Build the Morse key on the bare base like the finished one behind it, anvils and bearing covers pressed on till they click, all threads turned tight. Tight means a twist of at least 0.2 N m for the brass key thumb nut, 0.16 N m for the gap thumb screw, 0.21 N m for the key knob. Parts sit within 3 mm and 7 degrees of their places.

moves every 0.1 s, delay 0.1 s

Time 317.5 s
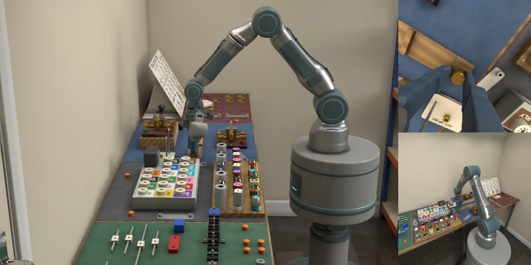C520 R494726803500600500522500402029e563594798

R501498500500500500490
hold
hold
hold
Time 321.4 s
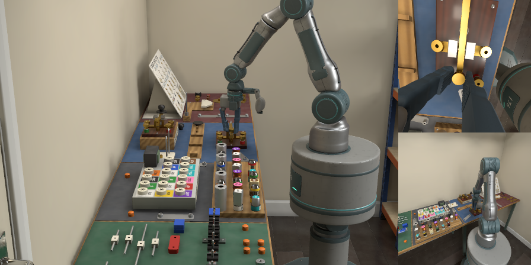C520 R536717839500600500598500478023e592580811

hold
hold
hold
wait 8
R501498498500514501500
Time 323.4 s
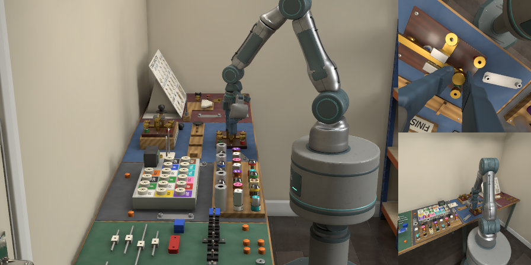C520 R534717836500600500518500402023e591580810

hold
R500498503
R499499506500500500500
R493499506
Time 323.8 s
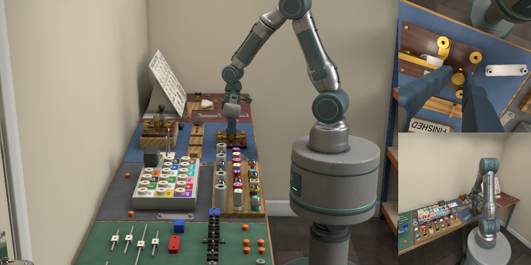C520 R534717836500600500500500400026e590580811

R487499504
R489499496
R498499488
R514499488
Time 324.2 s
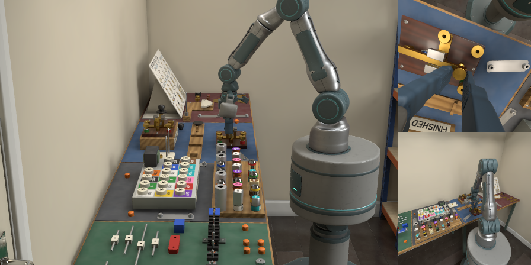C520 R530717835500600500500500400027e589581810

R525499494
R522498505
R510499513
R489499511
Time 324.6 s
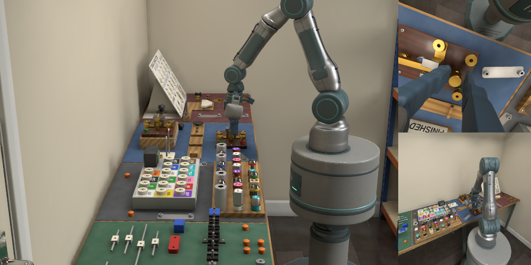C520 R537717836499600500500500400026e593579810

R475499504
R478500496
R494500488
R514499488
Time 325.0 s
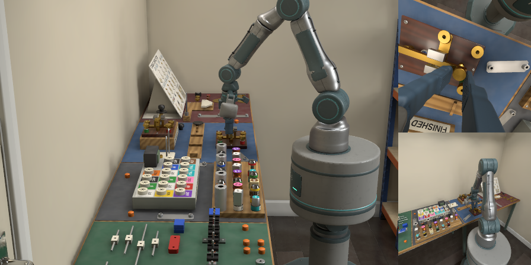C520 R530717835500600500500500400027e589581810

R525498494
R522498505
R510499513
R489499511
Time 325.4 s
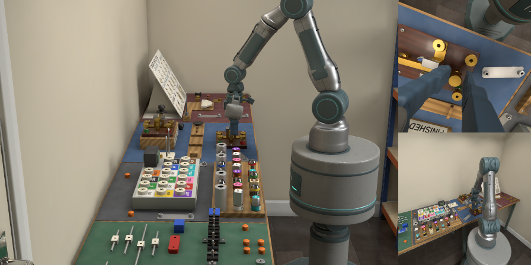C520 R537717836499600500500500400026e593579810

R475499504
R479500495
R494499488
R514499488
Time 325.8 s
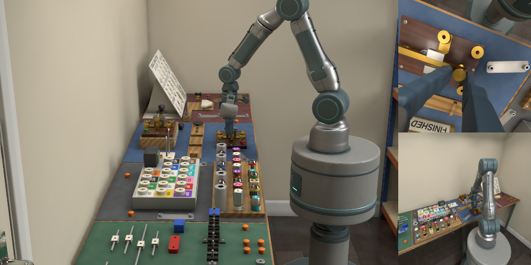C520 R530717836500600500500500400026e588581811

R525498494
R523498505
R510499513
R489499511
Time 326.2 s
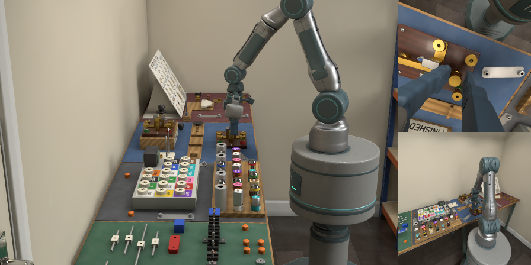C520 R537717836499600500500500400026e593579810

R475499504
R478500496
R493500488
R514499488
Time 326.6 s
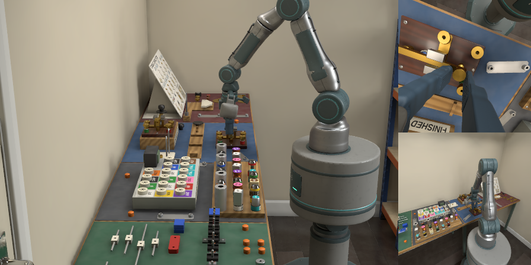C520 R530717836500600500500500400026e588581811

R526498494
R523498505
R509499512
R489499511
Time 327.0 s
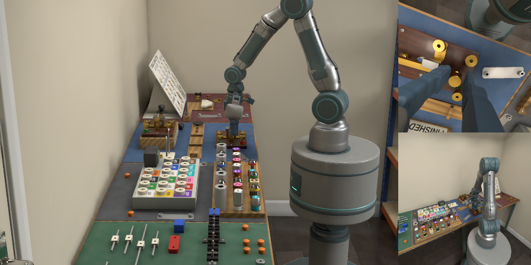C520 R537717836499600500500500400026e592579810

R475499504
R479500495
R491500488
R501499488
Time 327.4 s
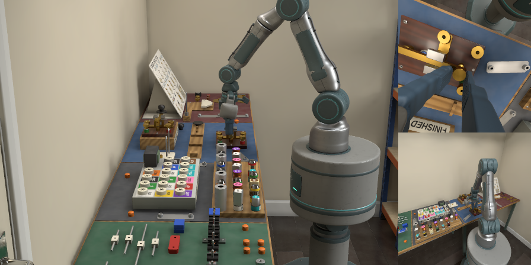C520 R530718835500600500500500400027e588581810

R502498492
hold
hold
R515498496
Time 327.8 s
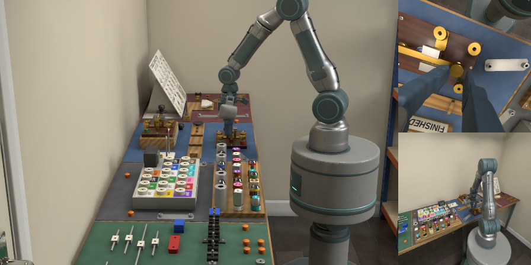C520 R530718834500600500500500400031e588581810

R526498498500500500505
R524499505
R510499513
R489499511
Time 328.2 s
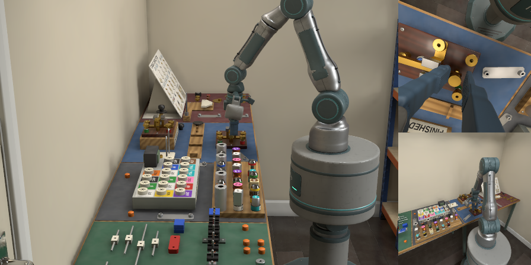C520 R537718835499600501501501400028e593579809

R475499504500500500510
R479500495501501500500
R494499488
R513500488501500501490
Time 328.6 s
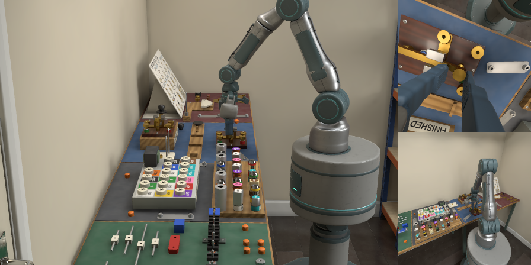C520 R530718835500600500500500400036e588581810

R524499495
R521498508
R508499516
R488499511
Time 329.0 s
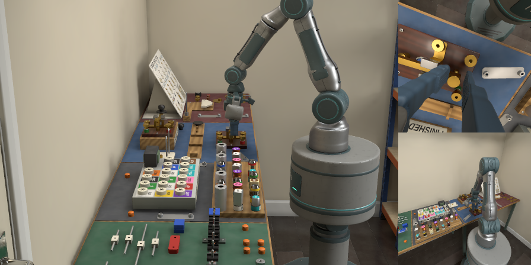C520 R537718836499600500500500400026e592579810

R474499504
R478499496
R493499488
R514499488
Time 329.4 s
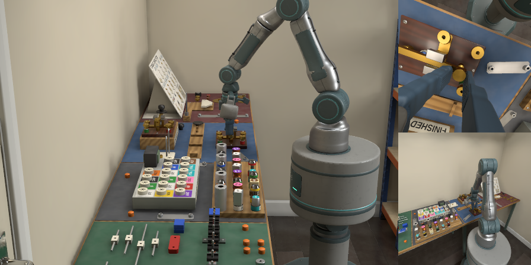C520 R530718835500600500500500400027e588581810

R526499494
R523499505
R509499512
R489499511
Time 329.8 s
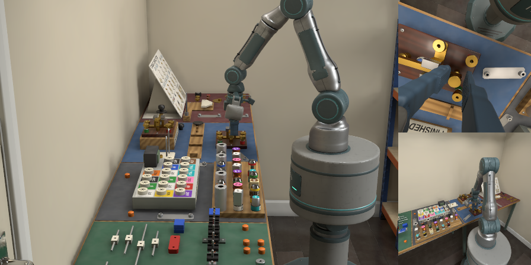C520 R537718835499600501500501400027e592579810

R475499504
R478499496
R493499488
R514499487
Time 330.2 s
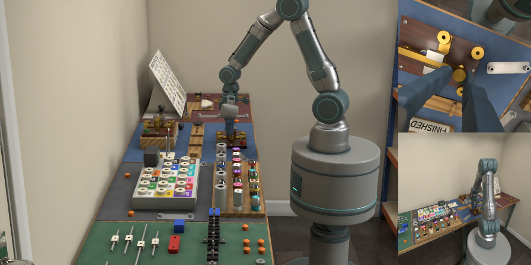C520 R530718835500600500500500400027e588581810

R525499494
R524500505
R511499512499501499500
R490499510
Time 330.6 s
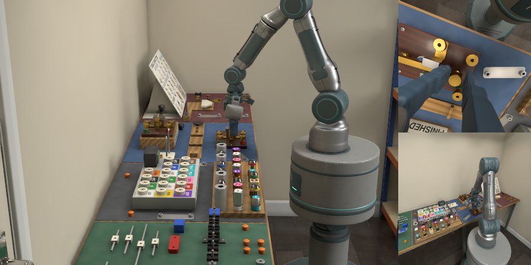C520 R537718835499600501501501400027e592579810

R475499504
R478499496
R492499488
R513499487
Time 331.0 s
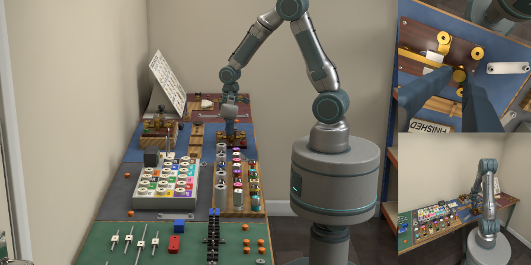C520 R530718835500600500500500400027e588581810

R524499493
R517499500
R502499505500501499486
R496499504
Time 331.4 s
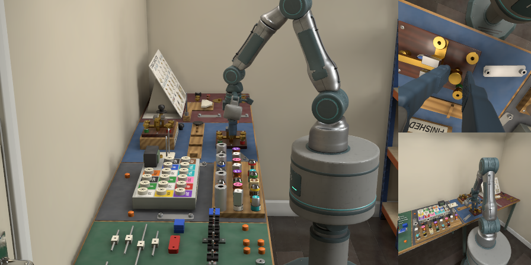C520 R535718835499600501500501400028e591580810

R497499502500500500500
hold
R500499499500500500500
R500499499500503500500
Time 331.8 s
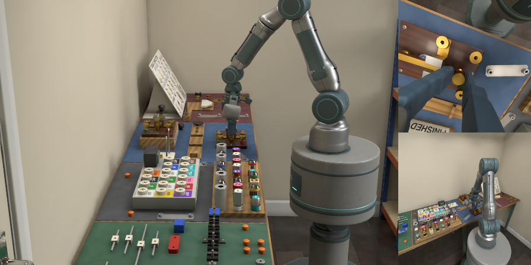C520 R534718836500600500500500400023e590580810

R500499499500507500492
R500499499500515500500
R499499499500522500500
R499499499500526500500
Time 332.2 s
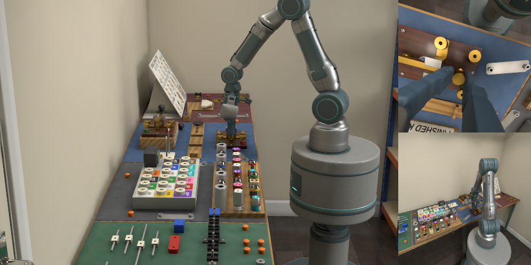C520 R533718836500600500485500401023e589580811

R499499499500527501500
R499499500500525501500
R499499500500522500500
R499499500500518500500
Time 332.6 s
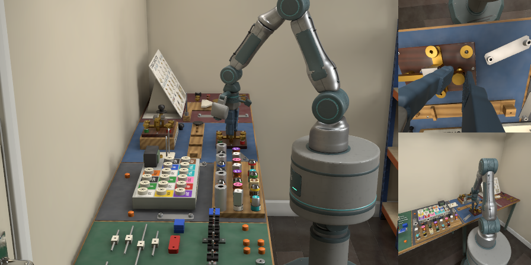C520 R532718836500600500452500412024e589581811

R500499500500515500500
R500499500500510500500
hold
hold
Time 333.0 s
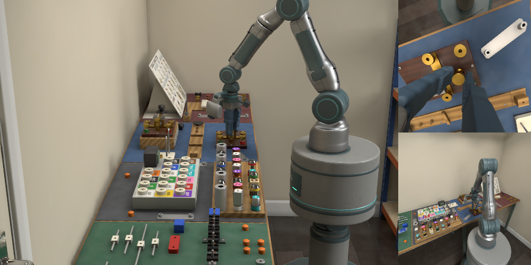C520 R532718837500600500437500422023e589581811

R500499500501507501500
R500499500501514500500
R500498500500511500500
R501498500500505500500
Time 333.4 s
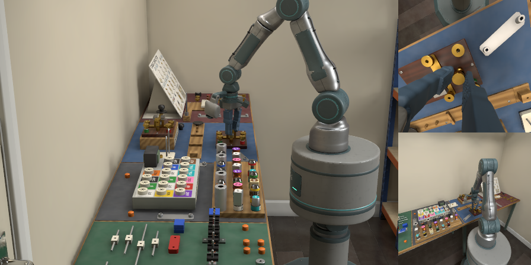C520 R531718837500600500430500429023e588581811

hold
R501499499
hold
R502499499500498500500
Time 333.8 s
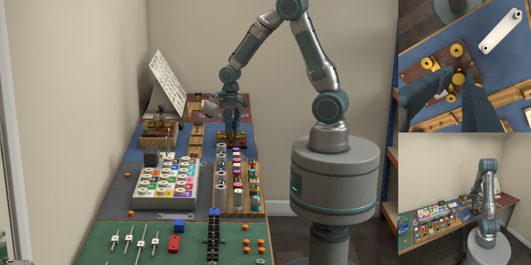C520 R531718837500600500427500431023e588581811

R502498499500496500510
R501499499500496500508
hold
R501499499
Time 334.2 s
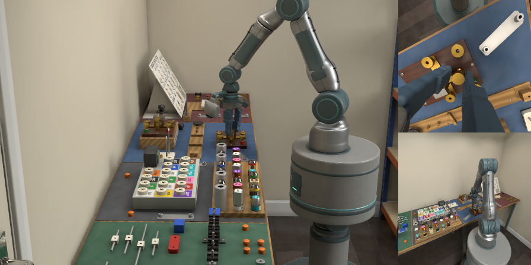C520 R531718837500600500431500428031e588581811

hold
R500498498
R499496498
R500487499
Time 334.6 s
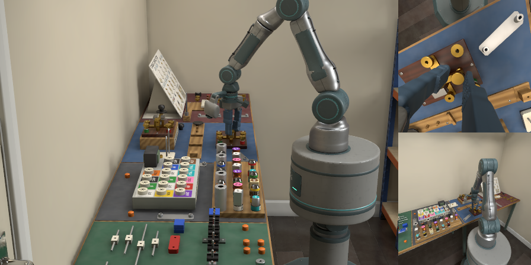C520 R531718837500600500431500428031e589581811

R499479503500501500503
R492475516500503500500
R482478531500504500507
R473489545500506500500
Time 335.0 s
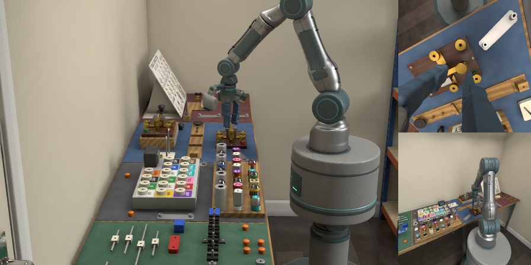C520 R529710841500600500429500430038e592580810

R469501552500508500505
R467507556500508500500
R467508556501508500505
R468507556501508500500
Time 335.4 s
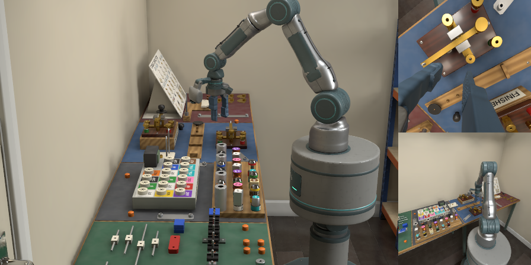C520 R515710864501600499422500438049e582586821

R467507555501508501506
R467507556501508501500
R468508554501508501503
R471507549501507501500
